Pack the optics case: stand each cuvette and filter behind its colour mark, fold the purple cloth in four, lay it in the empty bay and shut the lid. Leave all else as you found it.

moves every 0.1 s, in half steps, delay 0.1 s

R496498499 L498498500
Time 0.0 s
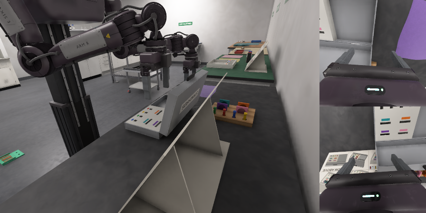C525 R495545376500600500548500588110e407514376 L538566466500600500548500588110e447516474

hold
L501494496500504498500
R498500500 L507488493503508496500
L515482489504514493500
L519478486504520491500
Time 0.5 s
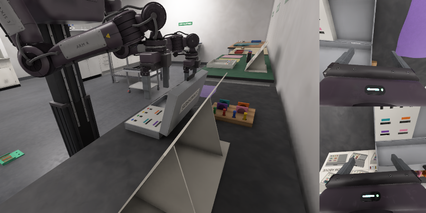C525 R495545376500600500548500588110e407514376 L539564465502600501552498585110e448516475

L524472480506526489500
L528464475507532487500
L530460471509538486500
L532456466511542484500e529494526
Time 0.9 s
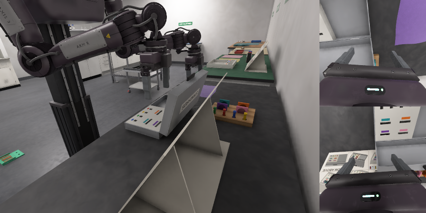C525 R495545377500600500548500588110e407514376 L545559461510599504566491574110e451516477

L533452460514546482500
L530452455516552483500
L525452450520556482500
L519450445522560482500
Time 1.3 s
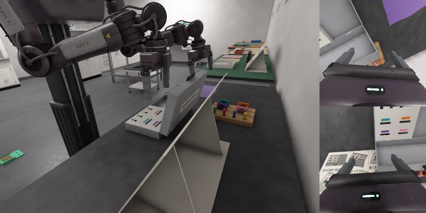C525 R495545377500600500548500588110e407514376 L552549452524597508586475545110e457514482

L512452441526566483500
L504456440528570481500e539482537
L494462438530572484500e539478539
L483470441536572485500e538478534
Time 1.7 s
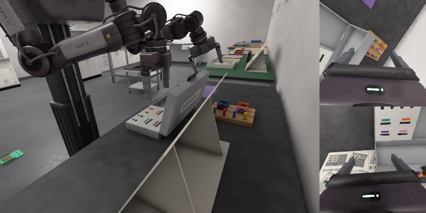C525 R495545377500600500548500588110e407514376 L555539438544589510589457485110e466510492

L473482443539576488500e536476536
L463492450541576488500
L458500455543576488500
L464500454540572486500
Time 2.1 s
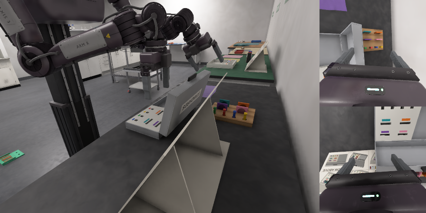C525 R495545376500600500548500588110e407514376 L551536427557582507564462434110e473505499

L474492448532564482500
L486486446523554478500
L494486452517548477500
L495492466514544480500
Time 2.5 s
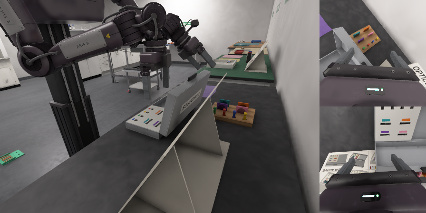C525 R495545377500600500548500588110e407514376 L545534415571571495514479403110e489490507

L496494481513540484500e544442515
L498490489513534488500e543438511
L503484496512526490500e538440506
L508480502512520490500e532444502
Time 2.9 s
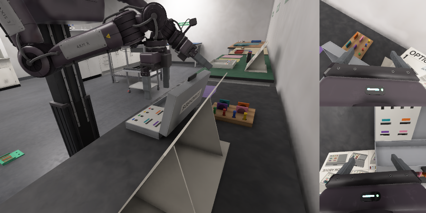C525 R495545377500600500548500588110e407514376 L546532412575563481484489402110e498476510

L510480510512516492500e528444504
L512482519511514496500e523444509
L511488525510512500500e516448509
L507494524507512506500e512450511
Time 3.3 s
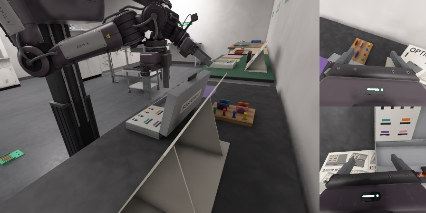C525 R495545376500600500548500588110e407514376 L548529414576561477473498404110e503466511

L500502522505514513500e510448510
L491510525504514521500e506450511
L481516531504512529500e502454513
L476518540505506536500e500456508
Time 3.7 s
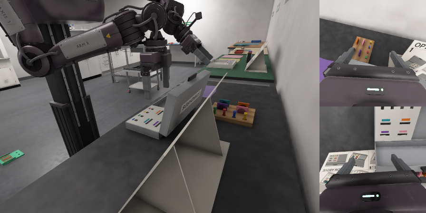C525 R495545377500600500548500588110e407514376 L549529419567569473463499407110e504454514

L472514549507500536500e498460508
L470510559509494537500e496464509
L467506563511490537500e498468510
L464502564511486535500e496472507
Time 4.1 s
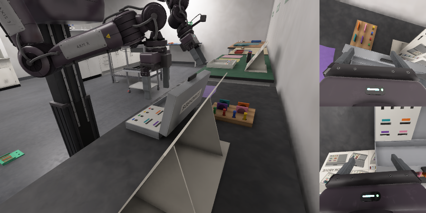C525 R495545376500600500548500588110e407514376 L544533430546586476464493407110e503445518

L462498564512484533500e496476507
L463494560510484531500e496478507
L464490556511482527500e495480505
L465488550511482525500e495482505
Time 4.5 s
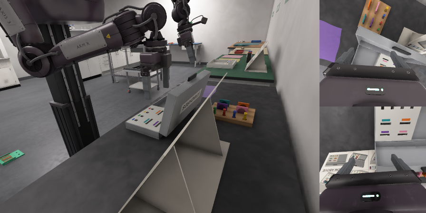C525 R495545377500600500548500588110e407514376 L536533445524596487476493403110e501440521

L466488544510484522500e494490507
L470488539508484520500e498490502
L473488531507486516500e498490502
L477490524505488513500e497492504
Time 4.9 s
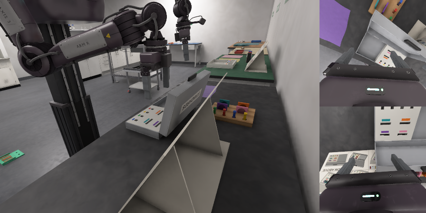C525 R495545377500600500548500588110e407513376 L529531455508600496490497401110e499437523

L482492519504490509500e500494500
L487492514505494507500
L491496506
hold
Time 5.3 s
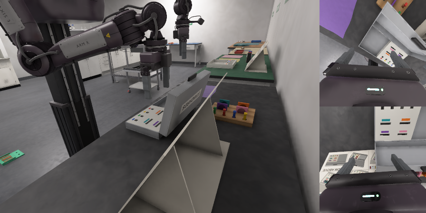C525 R495545377500600500548500588110e407513376 L526529460500600500498500400110e499435524

hold
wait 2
L496496499
L494496499
hold
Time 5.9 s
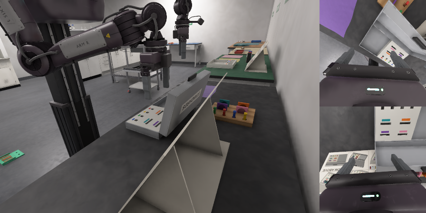C525 R495545377500600500548500588110e407513376 L525529460500600500498500400110e499435524

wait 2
R498498498
R506492493497496495500
R517484487490492490500
R531476480485488485500
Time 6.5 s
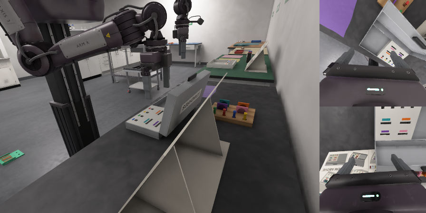C525 R496545376501600499547500588110e407513376 L525529460500600500498500400110e498435524

R544468474480482478500
R555456470475474472500
R561446470469468471500
R565438472466464468500
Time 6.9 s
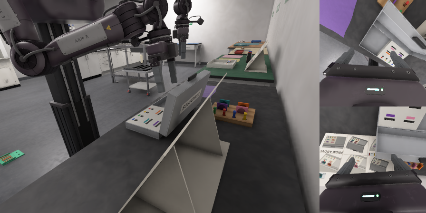C525 R506538371518597485535508593110e410512367 L525529460500600500498500400110e498435524

R566432477464458466500
R565428481460452467500
R556432487457450469500
R545440491456446475500
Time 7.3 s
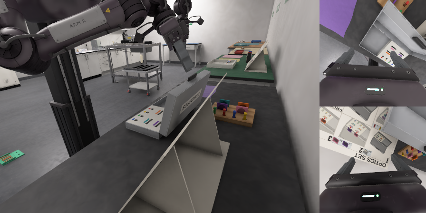C525 R523521365552580468505534594110e416502344 L525529460500600500498500400110e498435524

R532452492457442483500e516438409
R515468487457442491500e511426408
R495488476459444500500e498418410
R477506463460446508500e485410415
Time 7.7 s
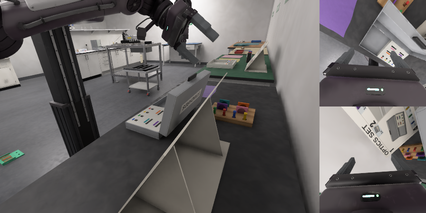C525 R529513363573562472473564572110e417486323 L525529460500600500498500400110e498436524

R457522442464452517500e471406421
R436532424468460526500e465404434
R415538405472468535500e457404442
R397540393477476540500e446408452
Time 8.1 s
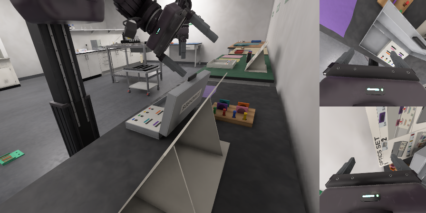C525 R520517351573565480446573542110e411470310 L525529460500600500498500400110e498436524

R382538388485484542500e436414462
R367532389491494543500e434424474
R357524399497500544500e432438484
R354518415504506542500e430448492
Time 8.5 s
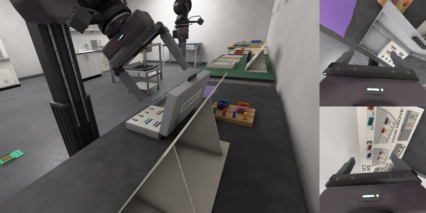C525 R491526325549585478419553525110e392448301 L525529460500600500498500400110e498436524

R354514434508510538500e433456499
R361510453511512535500e436470501
R371506470514514531500e444482505
R384504487517514528500e451490508
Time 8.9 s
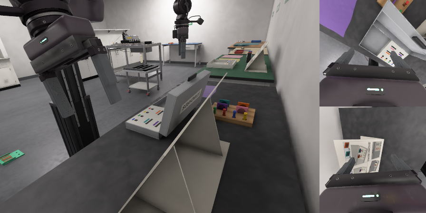C525 R463529312525595482410530532110e379442301 L525529460500600500498500400110e498436524

R400502498518512522500e457490512
R417502506517512518500e465496509
R435500509513510515500e474502507
R451500512512508511500e482502507
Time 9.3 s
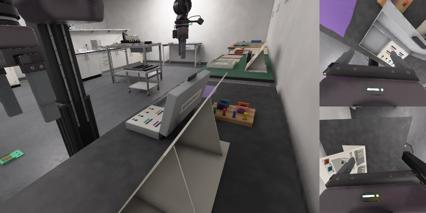C525 R439530311505600495411507545110e365440304 L525529460500600500498500400110e498436524

R467498512509506508500e489500506
R480498506e498500502
R491498502502500502500e504500501
R498500502e507498497
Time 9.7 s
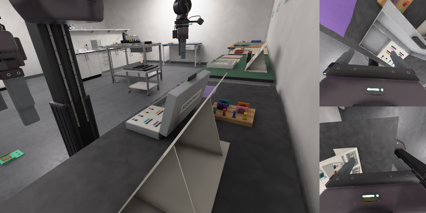C525 R433530313500600500412500548110e363440305 L525529460500600500498500400110e498436524

Re507498497
hold
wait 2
R498498502
R497496504
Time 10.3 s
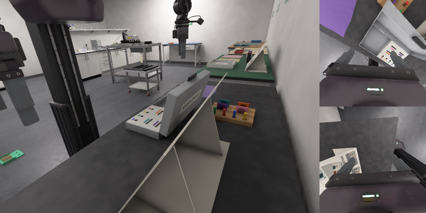C525 R433530313500600500412500548110e363440305 L525529460500600500498500400110e498436524

hold
R498498502
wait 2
L493498494
L485498485
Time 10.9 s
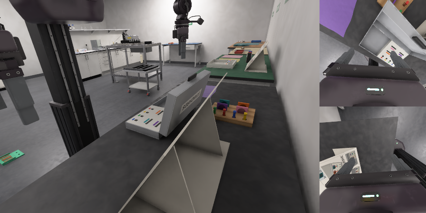C525 R433530313500600500412500548110e363440305 L525529460500600500498500400110e499436524

L473500470
L461500453
L452498437e537484450
L443498429e541482437
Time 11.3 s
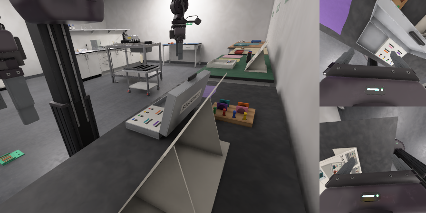C525 R433530313500600500412500548110e363440305 L520529453500600500498500400110e502435520

L439498426e541488431
L440498424e539490420
L442498425
L441498427
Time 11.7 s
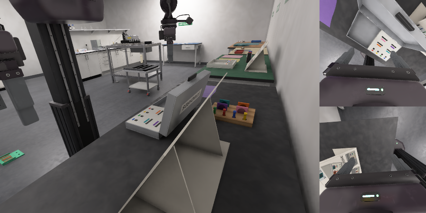C525 R433530313500600500412500548110e363440305 L507529436500600501498501400110e510432504

L448498436
L457500448
L470500465
L481498482
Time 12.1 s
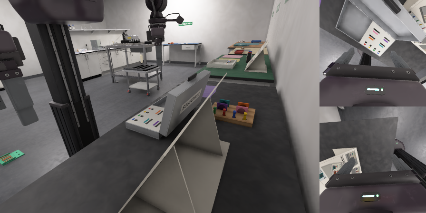C525 R433530313500600500412500548110e363441305 L496528422500600501498501400110e516432487

L493498494
L498500502
hold
hold
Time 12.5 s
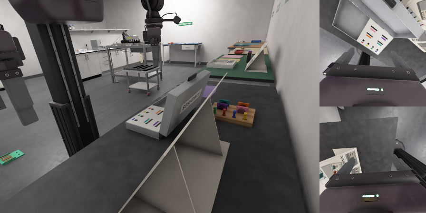C525 R433530313500600500412500548110e363441305 L494528419500600500498500400110e516432483

hold
hold
L501498504
L503498507
L501500506
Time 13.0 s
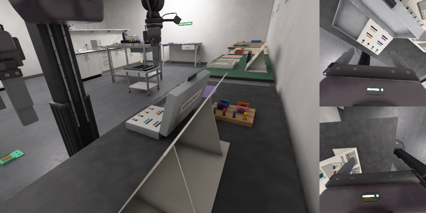C525 R433530313500600500412500548110e363441305 L494528419500600500498500400110e516432483

hold
hold
hold
B499502497
B498510488
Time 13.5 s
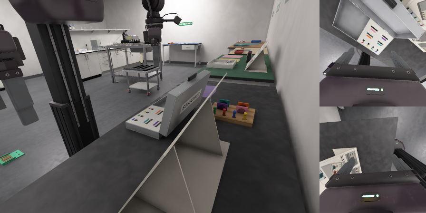C525 R433530313500600500412500548110e363441305 L494529419500600500498500400110e516432484

B496521475
B493533461
B491543449
B490551440
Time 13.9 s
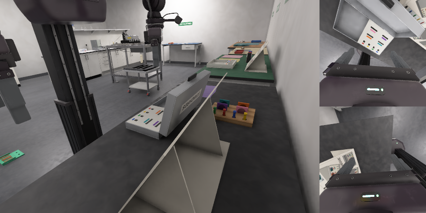C525 R426530318500600501416499554110e357440316 L495529420500600501491501400110e522432484

B490556433
R500500500 B489559429
B490560428
B490558430
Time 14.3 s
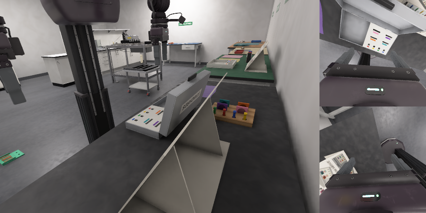C525 R412529340500600500428500570110e343440350 L500528426500600500471500404110e538432482

B491553435
B491547443
B492540452
B494530464
